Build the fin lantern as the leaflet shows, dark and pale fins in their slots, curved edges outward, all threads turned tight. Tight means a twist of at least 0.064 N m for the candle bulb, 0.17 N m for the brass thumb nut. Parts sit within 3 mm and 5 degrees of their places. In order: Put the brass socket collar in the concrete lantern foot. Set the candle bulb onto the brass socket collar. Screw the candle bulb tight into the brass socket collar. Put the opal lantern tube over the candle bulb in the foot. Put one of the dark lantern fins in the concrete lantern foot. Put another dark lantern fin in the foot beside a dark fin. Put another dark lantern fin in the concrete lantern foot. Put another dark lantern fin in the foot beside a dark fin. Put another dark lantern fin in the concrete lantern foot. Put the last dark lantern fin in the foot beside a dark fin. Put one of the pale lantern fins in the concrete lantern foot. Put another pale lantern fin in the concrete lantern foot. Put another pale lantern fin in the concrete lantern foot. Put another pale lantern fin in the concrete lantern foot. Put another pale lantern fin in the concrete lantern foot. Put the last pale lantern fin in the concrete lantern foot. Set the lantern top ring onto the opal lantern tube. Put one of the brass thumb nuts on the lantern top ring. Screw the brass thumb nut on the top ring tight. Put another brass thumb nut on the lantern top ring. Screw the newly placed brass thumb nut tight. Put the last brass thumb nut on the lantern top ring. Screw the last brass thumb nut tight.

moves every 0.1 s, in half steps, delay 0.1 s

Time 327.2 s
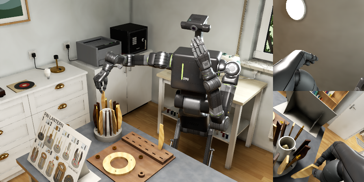C527 R439700650500600499424500435000t515537624i517553625m506545563r490543556l478542551e480677736 L578610608466448578521576561096t515512623i521394624m504394625r487393622l472396602e621727600

R518510437503518501500
R525520455
R515526476
R506520492
hold
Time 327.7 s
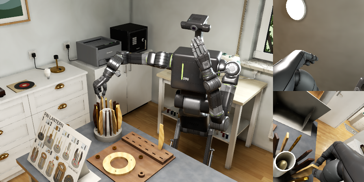C527 R440704637499600500413499452000t515537624i517553625m506545563r490543556l478542551e471669727 L578610608466448578521576561096t515512623i521394624m504394625r487393622l472396602e621727601

R504500499
hold
hold
R497502499
R496504499
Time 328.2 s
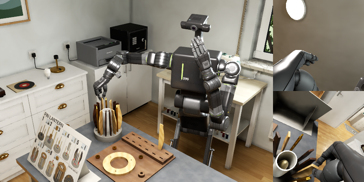C527 R440705637499600500413499451000t515537624i517553625m506545563r490543556l478542551e471668727 L578610608466448578521576561096t515512623i521394624m504394625r487393622l472396602e621727601

R497504499
hold
Rt503511497i501491497
hold
hold
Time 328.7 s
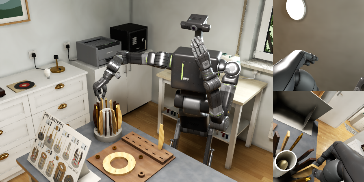C527 R439706637499600500413499451000t516537624i517553626m506545563r490543556l478542551e471668727 L578610608466448578521576561096t515512623i521394624m504394625r487393622l472396602e621727601

R500500500
R498502501
R498506501
R499506498
Rt502509497i502489496
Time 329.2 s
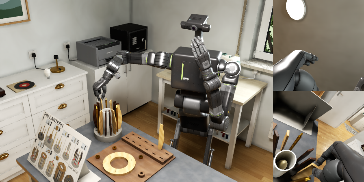C527 R439706638499600500413499451000t516538624i516554626m506545563r490543556l478542551e471668728 L578610608466448578521576561096t515512623i521394624m504394625r487393622l472396602e621727601

R504504499500500500500
hold
R502504499
hold
R501500497
R501492497
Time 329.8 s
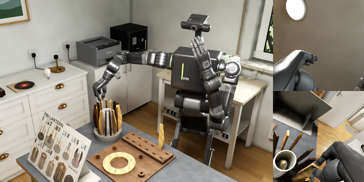C527 R439707638499600499413499451000t516538624i517554626m506545563r490543556l478542551e472669728 L578610608466448578521576561096t515512623i521394624m504394625r487393622l472396602e621727601

R501488497
hold
R504496499
hold
hold
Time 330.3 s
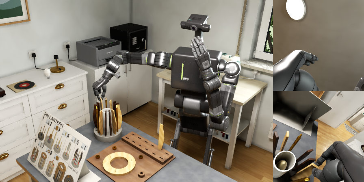C527 R439705638499600500413499451000t516537624i517553626m506545563r490543556l478542551e471668727 L578610608466448578521576561096t515512623i521394624m504394625r487393622l472396602e621727601

Rt500510497
hold
hold
R504500499498496505500
R504502499494492508500e514518516
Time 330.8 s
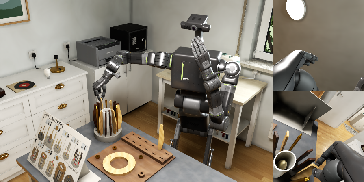C527 R439705638499600499413499451000t515537624i517553626m506545563r490543556l478542551e471668728 L578610608466448578521576561096t515512623i521394624m504394625r487393622l472396602e621727601

R504502499494494508500
hold
hold
hold
hold
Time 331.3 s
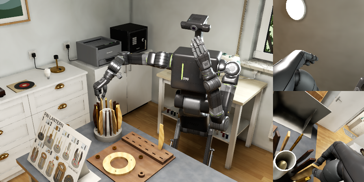C527 R439706638495600496415493448000t515537624i517553626m506545563r490543556l478542551e473671730 L578610608466448578521576561096t515512623i521394624m504394625r487393622l472396602e621727600

hold
R506500498
R506502500
R506504500
R504504499
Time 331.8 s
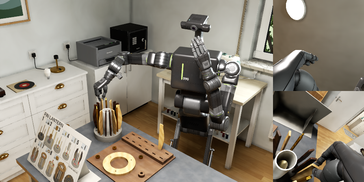C527 R440707638495600496415493448000t515537624i517553626m506545563r490543556l478542551e473671730 L578610608466448578521576561096t515512623i521394624m504394625r487393622l472396602e621727600

R501502497
hold
hold
hold
R500506500
R498512501
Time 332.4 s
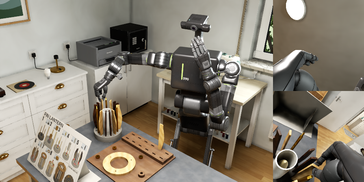C527 R440707638495600496415493448000t515537624i517553626m506545563r490543556l478542551e474671730 L578610608466448578521576561096t515512623i521394624m504394625r487393622l472396602e621727600

R498514501
R501512497
R502508499
hold
hold
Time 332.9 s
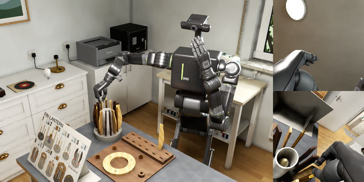C527 R439710638495600496415493448000t515537624i517553626m506545563r490543556l478542551e474671731 L578610608466448578521576561096t515512623i521394624m504394625r487393622l472396602e621727600

R501500497t501505498i501495498
Rt500501500i500499500
Rt500499500i500501500
Rt500498500i500501500
Rt500498500i500502500
Rt500497500i499503500
Rt500496500i499506500m500499504r500498503l500499503
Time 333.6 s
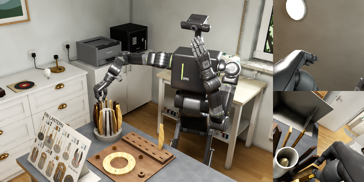C527 R439711638495600496415494448001t515535624i516556626m506545563r490543556l478542551e474671731 L578610608466448578521576561096t515512623i521394624m504394625r487393622l472396602e621727600

Rt500498500r500497504
Rm500499508r500498506l501498506
Rl500499503
Rl500500503
R504498499m500500502r500500502l500500502
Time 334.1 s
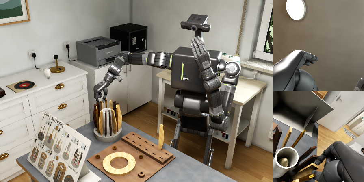C527 R439711638495600496415494448005t515532624i516561626m507543571r490540562l478540556e474671731 L578610608466448578521576561096t515512623i521394624m504394625r487393622l472396602e621727600

Ri500499499m500500502r500500502
Rm500500502r500500502
Rm500500502r500500502l500500501
Rr500500502
hold
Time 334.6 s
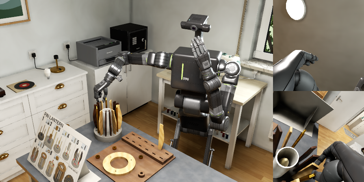C527 R439711638495600496415493448004t515532624i516560625m507543573r490540565l478540558e474671731 L578610608466448578521576561096t515512623i521394624m504394625r487393622l472396602e621727600

Rl501499501
hold
hold
hold
hold
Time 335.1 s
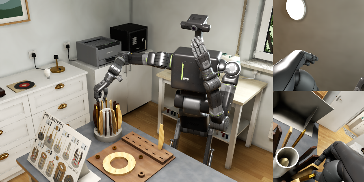C527 R439711638495600496415493448004t515532624i516560625m507543574r490540566l479539559e474671731 L578610608466448578521576561096t515512623i521394624m504394625r487393622l472396602e621727600

hold
R501464497
R504434494500496500500
R523422481500476500500e492500490
R546434467502454499500i500501500e491504486
R570460452504428499500
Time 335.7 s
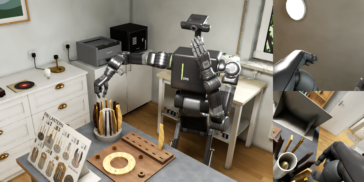C527 R442699636495600496421493440004t515532624i516560625m507543574r490540566l479539559e473670730 L578610608466448578521576561096t515512623i521394624m504394625r487393622l472396602e621727600

R585486441504410499500t500499500
R594502434503402497500
R595504431501400497500i500501500
R595502431502400499500
R595502431502402499500
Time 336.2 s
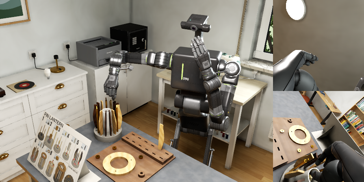C527 R464696621499600497488497401006t515532624i516561625m507543574r490540566l479539559e469666724 L578610608466448578521576561096t515512623i521394624m504394625r487393622l472396602e621727600

R597502431504400499500
R597502433504400499500t500499500i499501500
R597500433502400499500e468436376
R597500433503400501500e478430362
R597498431501400502500
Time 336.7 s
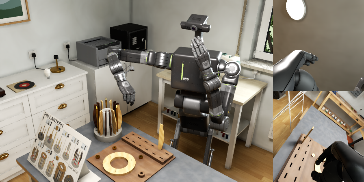C527 R491696603500600500575500434007t515531624i515562625m507543574r490540566l479539559e458648692 L578610608466448578521576561096t515512623i521394624m504394625r487393622l472396602e621727600

R597502433501400502500i500501500
R598506435501400502500
R596510435501400502500e540486328
R597514437499402503500e558492332
R597518437499402503500t500499500e576502339
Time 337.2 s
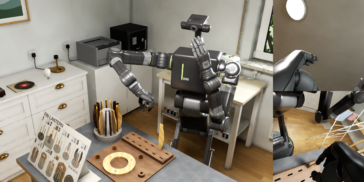C527 R512698587498600500600502508007t515531624i515563625m507543574r490540566l479539559e462642657 L578610608466447578521576561096t515512623i521394624m504394625r487393622l472396602e621727600

R594522440497404503500e590512349
R585524445497412503500e597514369
R562532464499438503500
R532538483498468501500
R509526497
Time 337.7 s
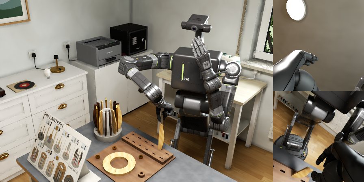C527 R532705574497600498571504570008t515530624i515563625m507543574r490540566l479539559e483644623 L579610607466447578521576561096t515512623i521394624m504394625r487393622l472396602e621727600

R501510502498498501500
R499500503
hold
hold
R498512501502500499500
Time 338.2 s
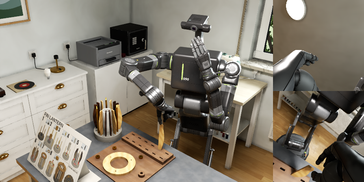C527 R532708574497600497569505572008t515530624i515563625m507543574r490540566l479539559e484646621 L578610608466448578521576561096t515512623i521394624m504394625r487393622l472396602e621727600

R494524500503500497500
R494530500
R498524501
R503514501
hold
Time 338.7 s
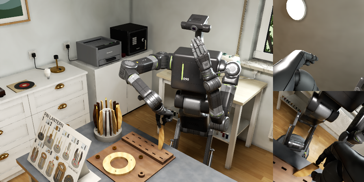C527 R531714574499600498569502572008t515530624i515563625m507543574r490540566l479539559e484650621 L578610607466447578521576561096t515512623i521394624m504394625r487393622l472396602e621727600

hold
R501498502t500503500i500499500
Rt500505500i500497500
Rt500505500
Rt500505500i500497500
Rt500505500i500496500
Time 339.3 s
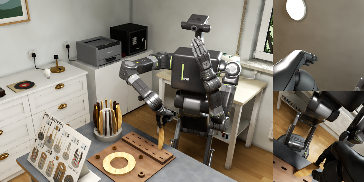C527 R531714574498600498569503572003t515534624i515561625m507543574r490540566l479539559e484651621 L578610608466447578521576561096t515512623i521394624m504394625r487393622l472396602e621727600

Rt500504500
Rt500505500i500496500
Rt500505500i501496500
Rt500501500i500499500
Rt501505498i501495498m500500499r500500499l500500499
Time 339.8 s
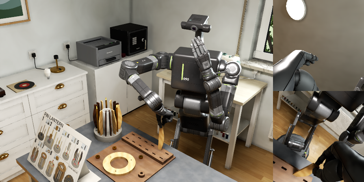C527 R531714574498600498569503572000t515539625i516557626m507543574r490540566l479539559e484651621 L578610608466447578521576561096t515512623i521394624m504394625r487393622l472396602e621727600

Rt501509496i501491496m500500497r500500497l500500497
Rt501510496
R503496501t501510497i502490497m500500497r500500497
R503480503m500500497r500500497l501501498e502486499
R503464503m500500497l501501498e501478502
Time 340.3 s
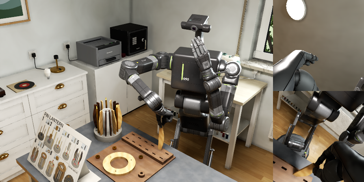C527 R531714574498600498569502572000t515540624i516556625m507544571r490540563l479539557e484650621 L578610608466447578521576561096t515512623i521394624m504394625r487393622l472396602e621727600

R503458503i501491497m500500497r500500497l501501498e499478504
R501462502m500500497r500500497l500500498e499482504
R501476502e502490499
Rm500500497r500501497l500500498e502494499
hold
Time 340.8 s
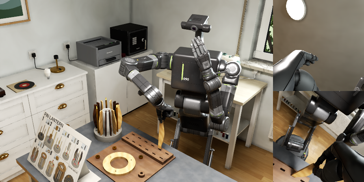C527 R531706574498600498569503572000t515540624i516556625m507544567r491540559l479540554e484646621 L578610608466448578521576561096t515512623i521394624m504394625r487393622l472396602e621727600

hold
Rm500501498r499501499l500501499
hold
hold
R501498504r500501499l500501499
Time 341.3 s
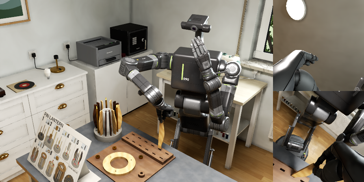C527 R532706574498600498569503572000t515540624i516556625m507545563r490542557l479541552e484646621 L578610608466447578521576561096t515512623i521394624m504394625r487393622l472396602e621727600

hold
hold
R501496502
hold
hold
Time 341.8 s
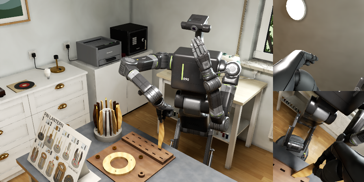C527 R531706574498600498569503572000t515540624i516556625m507545563r490542556l478542551e484646622 L578610608466447578521576561096t515512623i521394624m504394625r487393622l472396602e621727600

R479488520
R456478538500504500500
R428474544500518500500e444488564
R407480538502534499500e441488575
R395486526502548499500
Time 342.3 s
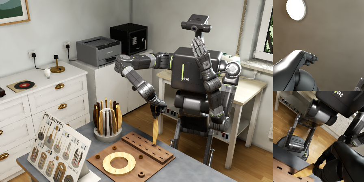C527 R518702581498600498577502563000t515540624i516556625m507545563r490542556l478542551e474644633 L578610608466448578521576561096t515512623i521394624m504394625r487393622l472396602e621727600

R391492516501556497500
R392494512501558497500e456506576
R392494512502558499500e464504574
R395492513500558500500e470504565
R393492514500560500500e473508564
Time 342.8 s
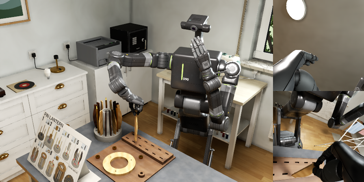C527 R493701584500600500597500523000t515540624i516556625m507545563r490542556l478542551e465645649 L578610608466448578521576561096t515512623i521394624m504394625r487393622l472396602e621727600

R392492512500560500500e479508562
R393494514499558498500e483506550
R394494511499558498500
R395494513500558500500
R393492514500558500500
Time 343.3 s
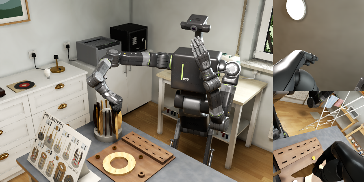C527 R465700587502600500596498471000t515540624i516556625m507545563r490542556l478542551e459647663 L578610608466448578521576561096t515512623i521394624m504394625r487393622l472396602e621727600

R392494518500558500500
R397494525498558501500e495500542
R400496535498560501500
R405494550497560499500
R414496563497560499500
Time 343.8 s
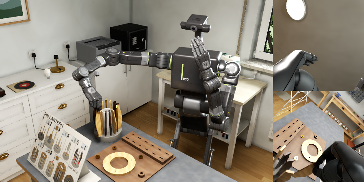C527 R435699595502600498564497424000t515540624i516556625m507545563r490542556l478542551e457649676 L578610608466448578521576561096t515512623i521394624m504394625r487393622l472396602e621727600

R427496578498560501500
R444496589498560501500
R477498586498550501500
R510502573498538501500
R542504549500520500500
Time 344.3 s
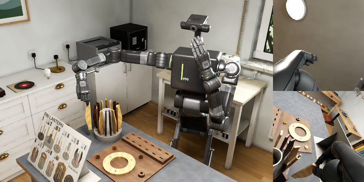C527 R423699613501600496526495403000t515540624i516556625m507545563r490542556l478542551e458653697 L578610608466448578521576561096t515512623i521394624m504394625r487393622l472396602e621727600

R558508527
R546518510
R525528504500500500500
R509522501
hold
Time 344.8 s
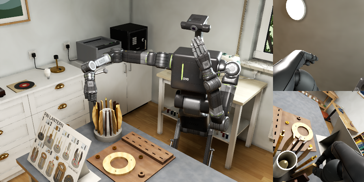C527 R432704619501600495520495402000t515540624i516556625m507545563r490542556l478542551e462658711 L578610608466448578521576561096t515512623i521394624m504394625r487393622l472396602e621727600

hold
hold
hold
hold
hold
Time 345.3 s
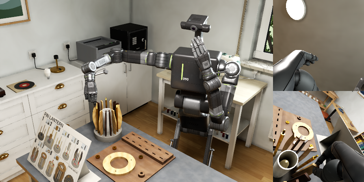C527 R432705619501600495520495402000t515540624i516556625m507545563r490542556l478542551e462659711 L578610608466448578521576561096t515512623i521394624m504394625r487393622l472396602e621727600

R501498497
hold
hold
hold
R502500499
R500504500
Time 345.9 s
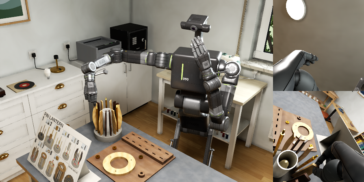C527 R432705619501600495520495402000t515540624i516556625m507545563r490542556l478542551e462659711 L578610608466448578521576561096t515512623i521394624m504394625r487393622l472396602e621727600

hold
hold
hold
R502500499
R503504501
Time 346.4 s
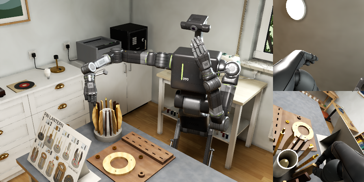C527 R432706619501600495520495402000t515540624i516556625m507545563r490542556l478542551e462659711 L578610608466448578521576561096t515512623i521394624m504394625r487393622l472396602e621727600

R503506501
R504504501
R504502499
hold
hold
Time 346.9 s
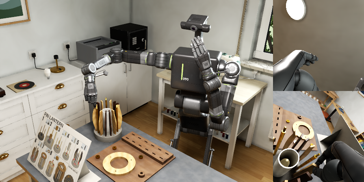C527 R432707619501600495520495402000t515540624i516556625m507545563r490542556l478542551e462659711 L578610608466448578521576561096t515512623i521394624m504394625r487393622l472396602e621727600

hold
R499504498
R499510496
R501514497
R502512499
R502506499
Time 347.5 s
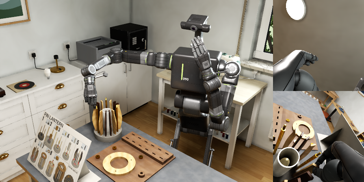C527 R432710618501600495520495402000t515540624i516556625m507545563r490542556l478542551e462659710 L578610608466448578521576561096t515512623i521394624m504394625r487393622l472396602e621727600

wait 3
Rt501505498i501495498
Rt500499500i500499500
Ri500501500
Rt500499500i500502500
Rt500498500i500502500
Rt500497500i499503500
Rt500496500i499504500
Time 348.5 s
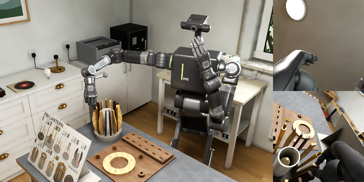C527 R431710618501600495520495402000t515537625i516558625m507545563r490542556l478542551e462659710 L578610608466448578521576561096t515512623i521394624m504394625r487393622l472396602e621727600

Rt500496500i499502500m500499504r500498503l500499501
Ri500501500r500498506l501498505
Rm499499508r500498506l500498504
Rr500500503l501498506
R503498497m500500505r500500502l500499504
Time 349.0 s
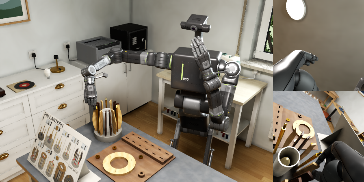C527 R431710618501600495520495402004t515533625i516561625m506543569r490540562l478540555e462659710 L578610608466448578521576561096t515512623i521394624m504394625r487393622l472396602e621727600

Rm500500502r500500502l501500504
Rm500500502l500500502
Rm500500502r500500502
Rr500500502
Rr500500502
R502494499
R502476499
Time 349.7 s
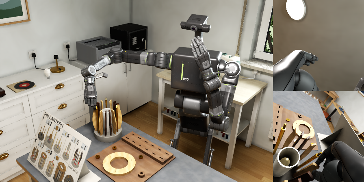C527 R432710618501600495520495402004t515533625i516561625m506543574r490540565l478539559e462659710 L578610608466448578521576561096t515512623i521394624m504394625r487393622l472396602e621727600

R504456499502502499500
R507446496502504499500
R513450487502510499500
R524466466503524501500
R540482444504540501500
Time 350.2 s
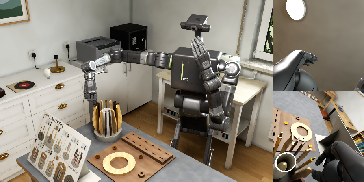C527 R433701617501600496517496401004t515533625i516561625m506543574r490540566l478539559e461658710 L578610608466448578521576561096t515512623i521394624m504394625r487393622l472396602e621727600

R551492432504548501500
R551496432504548501500
R543510441503542501500e492482465
R533524455500534500500e493484468
R519530475500520500500e497490480
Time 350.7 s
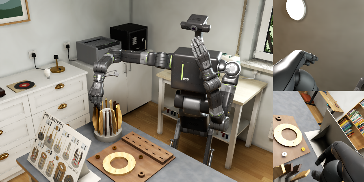C527 R443700602500600500480500402004t515533625i516561625m506543574r490540566l478539559e459655703 L578610608466447578521576561096t515512623i521394624m504394625r487393622l472396602e621727600

R508530493
R503524501
R501520502
R499512503
R499504503
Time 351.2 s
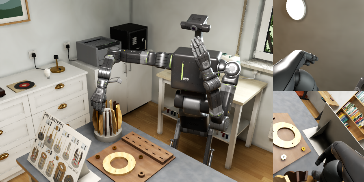C527 R445708600500600500471500404004t515533625i516561625m506543574r490540566l478539559e459654700 L578610608466448578521576561096t515512623i521394624m504394625r487393622l472396602e621727600

R497498503
R497496503
R497496503
R496498501
R496498501
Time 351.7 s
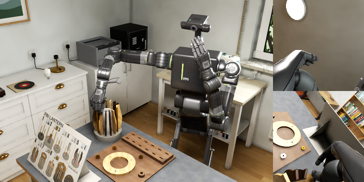C527 R444708600500600500471500404004t515533625i516561625m506543574r490540566l478539559e459655701 L578610608466448578521576561096t515512623i521394624m504394625r487393622l472396602e621727600

R497498503
hold
R500496500
R504490499
R506484498
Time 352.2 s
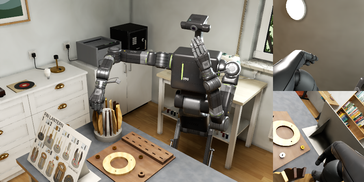C527 R443708601500600500471500404004t515533625i516561625m506543574r490540566l478539559e459655701 L578610608466448578521576561096t515512623i521394624m504394625r487393622l472396602e621727600

R508480497
R506482498
R506488498
R504494499
hold
